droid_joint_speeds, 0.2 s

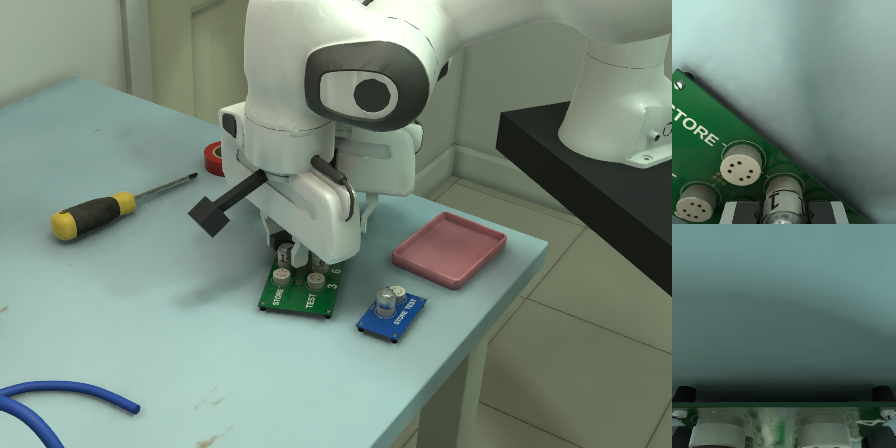R joints -55 60 61 126 -80 24 3, 600 -189 17, 23 37 -90, -85 53 0, 74. L joints 41 60 -4 60 4 60 -130, 666 -127 33, 0 0 -100, 22 -97 0, 22. Camera 980 660 595, -36 -77 -53, -92 40 4

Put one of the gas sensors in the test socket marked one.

[0.00, 0.00, 0.00, 0.00, 0.00, 0.00, 0.00, 0.23, 0.00, 0.00, 0.00, 0.00, 0.00, 0.00, 0.00, 1.00]
